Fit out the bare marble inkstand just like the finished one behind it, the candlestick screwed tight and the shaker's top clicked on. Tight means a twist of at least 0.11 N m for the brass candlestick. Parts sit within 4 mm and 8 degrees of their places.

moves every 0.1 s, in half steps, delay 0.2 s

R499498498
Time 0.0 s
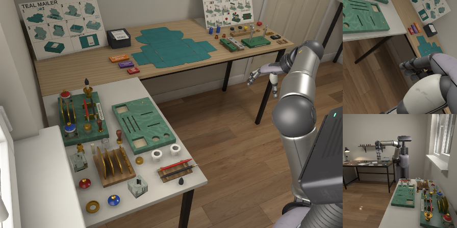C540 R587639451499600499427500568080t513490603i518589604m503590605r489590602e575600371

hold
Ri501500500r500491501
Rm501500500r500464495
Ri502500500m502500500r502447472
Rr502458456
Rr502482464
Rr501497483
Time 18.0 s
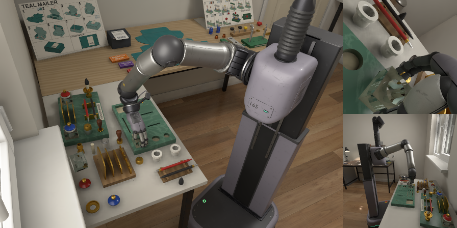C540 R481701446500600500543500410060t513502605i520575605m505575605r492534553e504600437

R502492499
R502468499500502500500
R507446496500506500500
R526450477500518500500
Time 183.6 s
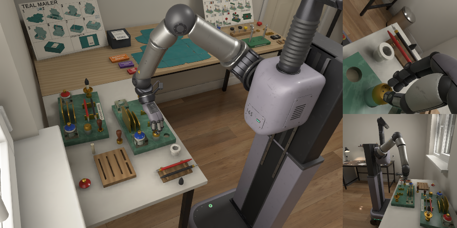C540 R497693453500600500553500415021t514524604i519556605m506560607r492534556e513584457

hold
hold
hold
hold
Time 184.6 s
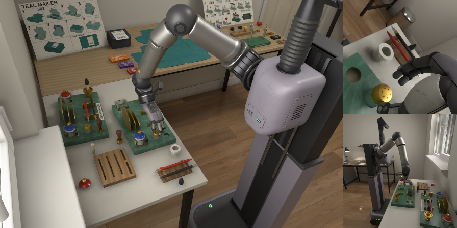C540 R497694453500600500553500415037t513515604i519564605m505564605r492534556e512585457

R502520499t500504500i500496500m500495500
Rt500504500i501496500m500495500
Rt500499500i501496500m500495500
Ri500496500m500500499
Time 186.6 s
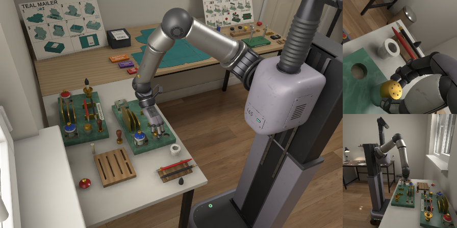C540 R497698453500600500553500415025t513520604i520558605m505558606r492534548e510588458

R502484499t500497500i500504500m500504499
R502458499500502500500t500495500i500506500m500506500r500500502
R489438497500510500500m500505500r500500504
R463432495500520500500r500500504
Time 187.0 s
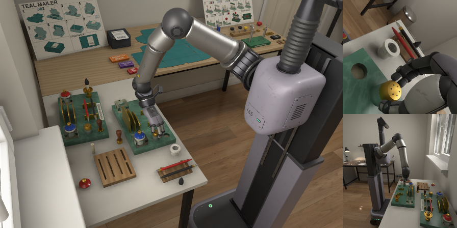C540 R497696453500600500553500415033t513516605i520562605m505562605r492534550e511586457

R435444493500530500500r500500504
R410462492500534500500e498504507
R395476491500534500500t500503500i500499500m500499500e484522509
R388482490500534500500t500508499i500497500m500496499r500500499
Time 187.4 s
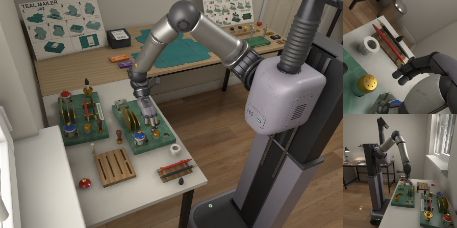C540 R487686452500600500539500408039t513514604i520565605m505565605r492533555e514582457

R393490491501534502500t500502500i500499500m500499500r500500501
R401504491501536502500t500505499i500497500m500497499r500500499
R422522493501534502500t500498500i500499500m500499500r500500501
R453540496499530503500
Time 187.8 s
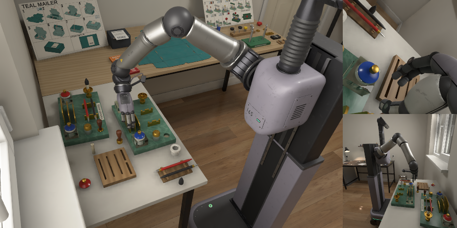C540 R467684451501600500519500402032t513518604i520563605m505563605r492533555e509589457

R479542498499522503500
R494526500m500501500
hold
hold
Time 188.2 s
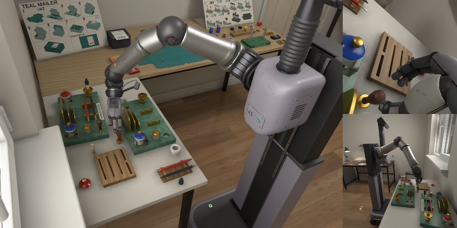C540 R460691451500600500504500400033t513517604i520562605m505562605r492533556e506595458

hold
R502518499
R502538499t500503500i500497500m500496500
R502546499t500504500i500496500
R503542501i500496500m500496500
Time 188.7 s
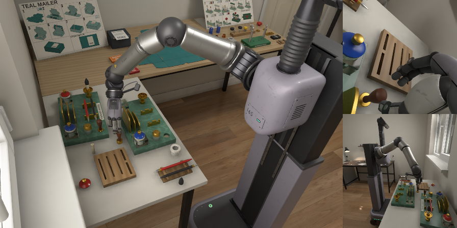C540 R460692450500600500504500400033t513517604i520562605m505563605r492533556e505597459

R503526501t500503500i500496500m500496500
Rt500503500i500496500m500496500
R501500497500500500500t500503500i500496500m500496500
Rt500503500i500496500m500496500
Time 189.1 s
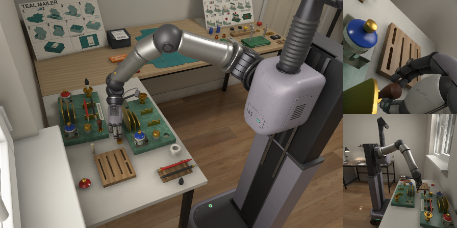C540 R460699451500600500504500400024t513521604i520557605m505557605r492533556e504601459

Rt500503500i500496500m500496500
R502498499t500503500i500496500m500496500
Rt500499500i500495500m500496500
R502496499t500501500i500499500m501500500
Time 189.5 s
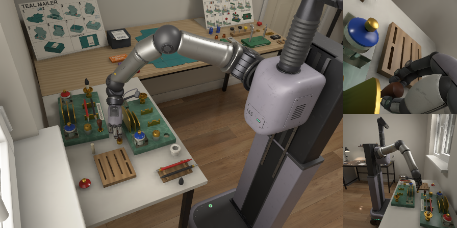C540 R460699451500600500504500400016t513524604i520552605m505552605r492533556e504602459

R502480499t500506499i499499499m500499499r500500499e504486505
R502458499t501512497i499498498m500498498r500500497e509470503
R504426499i499496498m499496498e521446500
R506402500i499494499m500495499r500500497e530434495
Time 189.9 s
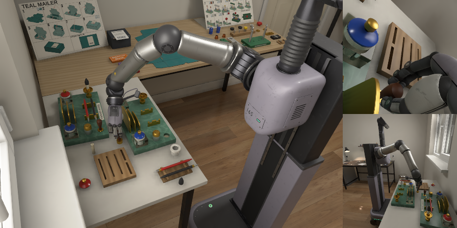C540 R460698451500600500504500400015t513524604i520551605m506552605r492534555e504599459

R521390502e540420494
R542398506m500495498r500500498
R572430511r500500498
R599466516
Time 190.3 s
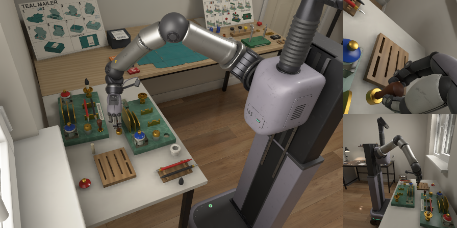C540 R463679451500600500504500400013t513525604i520551606m506551605r492534551e511585458

R617496518r500500498
R621510519e541452519
R623514519e537460524
R620518517r500501499e534466527
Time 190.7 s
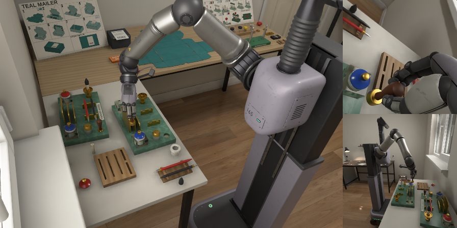C540 R479675454499600500504500400013t513525604i520551606m505551605r492534549e520574459

R616530517e520482530
R603544514e503498537
R572554509e481518539
R541558504r500501499e469530537
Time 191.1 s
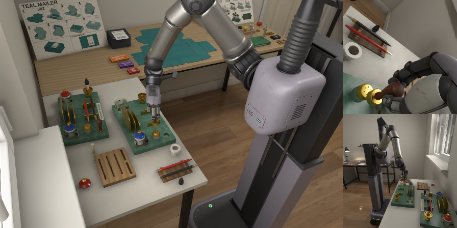C540 R500680457499600499504499400013t513525604i520551606m505551605r492534548e524570465

R517542501e474526523
Re488514510
hold
hold
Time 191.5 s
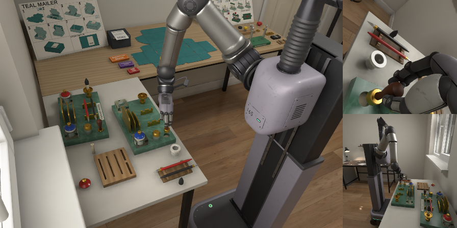C540 R507689458500600499504499400013t513525604i520551606m505551605r492535547e520574470

hold
hold
hold
hold
R499498498
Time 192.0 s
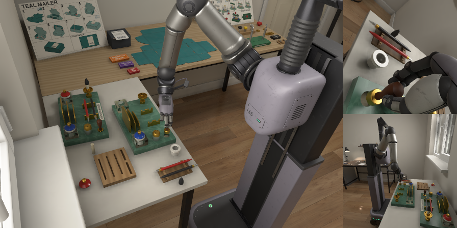C540 R507689458500600500504500400013t513525604i520551606m505551605r492535547e520574470

hold
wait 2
R503512497
R503522497
R503524497
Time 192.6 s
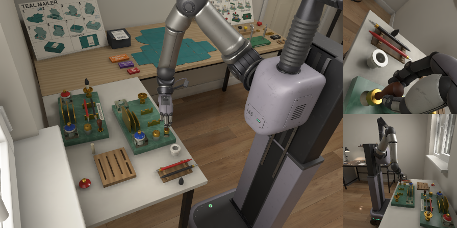C540 R507690458500600500504500400013t513525604i520551606m505551605r492535547e520575470

R502518499
R502512499
R502512499
R501516497
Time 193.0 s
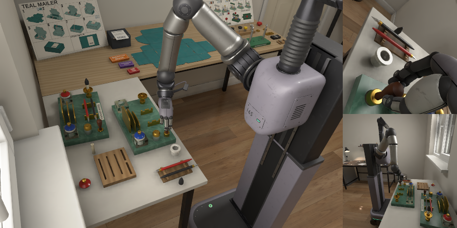C540 R507694458500600500504500400013t513525604i520551606m505551605r492535547e517578472

R501516497
R501512497
hold
R502500499
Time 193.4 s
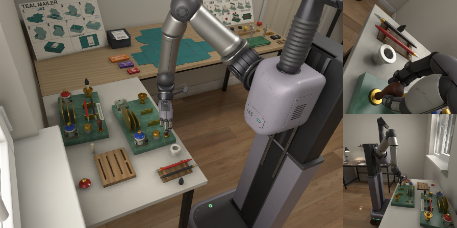C540 R507697457500600500504500400013t513525604i520551606m505551605r492535547e515580473

hold
hold
Rt500505499i500498499m500498499
Rt499500500i500499500m500499500
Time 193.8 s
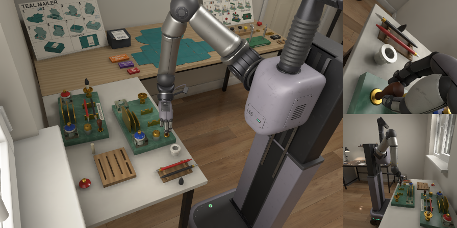C540 R507697458500600500504500400013t513525604i520551606m505551605r492535547e515580473

Rt500498500i500502500m500501500
Rt500497500i500503500m500503500
Rt500497500i500504500m500504500
Rt500494500i500509500m500508500r500499502
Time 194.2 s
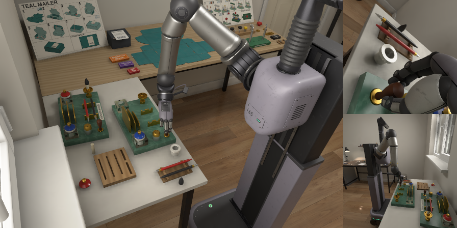C540 R507697458500600500504500400017t512522604i520553606m505552605r492535547e515581473

Rt500497500r500499504
Rt500498500i500505500r500498505
Rr500499505
Rr500500504
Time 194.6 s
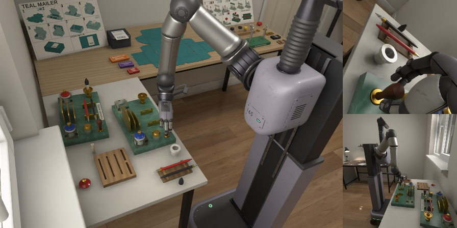C540 R507697458500600500504500400029t512518604i520561606m505560605r492534551e515581473

hold
hold
R501480497r500500501
R501450497
R505434488500494500500
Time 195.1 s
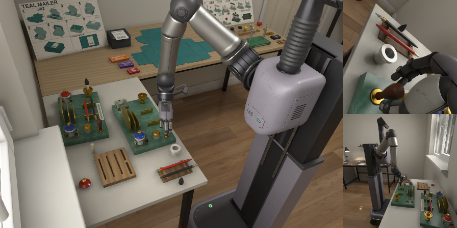C540 R507696458500600500504500400030t512518604i520561606m505560605r492534555e516580473

R514444471502482499500e536456460
R523470453502470499500
R527498439500460500500
R531516432500456500500t500492500i500508499m500509500
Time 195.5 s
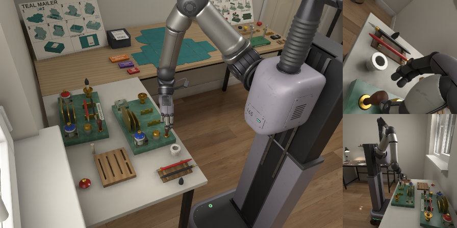C540 R509686453500600500513500401030t512518604i520561606m505560605r492534555e522572466

R532524427500454500500t500489500i500511499m500512500
R529528437500454500500i500509500
R523538453499456498500
R515538472499466498500
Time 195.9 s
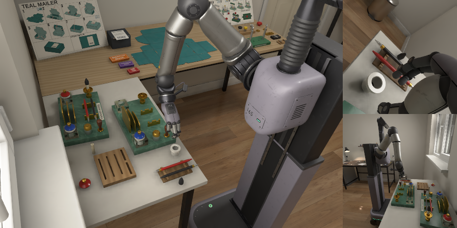C540 R514689443500600500537500407047t512510604i520569605m505570605r492534555e520575457

R508524485
hold
hold
hold
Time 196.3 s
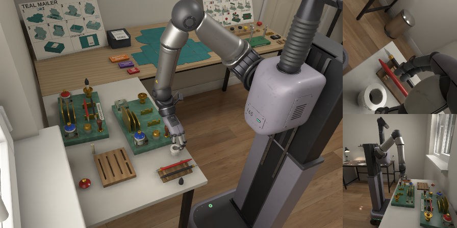C540 R516695438501600500553500415052t512507604i520572605m505572605r492534555e516579453

hold
R499518504501500502500
R500536506t500505500i500496500m500496500
R502546506t500506500i500495500m500495500e469542520
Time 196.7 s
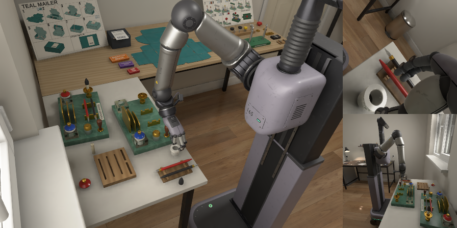C540 R516695438501600500553500415052t512507604i520572605m505572605r492534555e516580453

R501542502t500506500i500495500m500495500
R502526499t500505500i500495500m500495500
Rt500504500i500495500m500495500
Rt500504500i500495500m500495500
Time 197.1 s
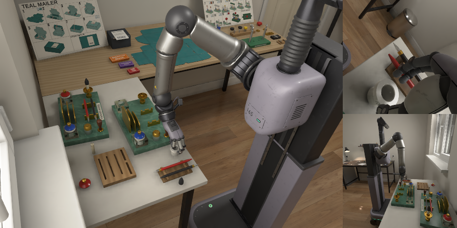C540 R516703439500600500553500416041t512513604i520567605m505567605r492534555e511587455

Rt500499500i500495500m500496500
R502500499t501502500i500499500m500499500
R502496499t501508499i500497499m500498499r500500499
R502482499500502500500t501515498i499495499m500496499r500500497
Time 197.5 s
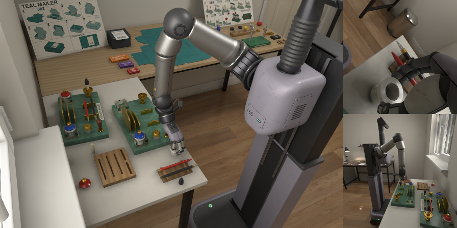C540 R516704439500600500553500415036t512514605i520563606m505563605r492534555e511587456

R502460499500506500500t501515497i499494499m500495499
R500428500500516500500t501515497i499492499m500493499
R498404501500528500500i499491498m500492498r500500498
R487402512500538500500r500500498
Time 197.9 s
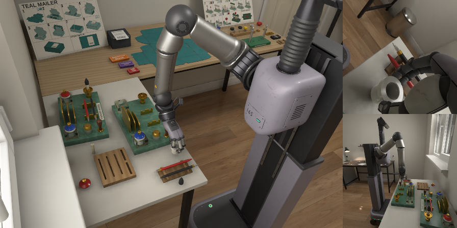C540 R516698439500600500550500413034t513517604i520563606m505563605r492534553e514581456

R473418527500542500500r500500498
R450446549500542500500e533466532
R430470565500542500500r500500498
R418486580500542500500
